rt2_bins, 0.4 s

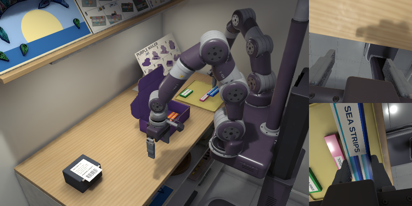R 341 -381 80, 1 -1 -100, -100 9 -1, 40. L 287 323 176, 0 1 -100, 1 -100 -1, 94. Base. Camera -198 1006 962, 49 -67 -56, -82 -57 -3

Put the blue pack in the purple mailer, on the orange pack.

0 140 203 157 128 126 133 253 127 128 128 128 128 128 0 128 128 128
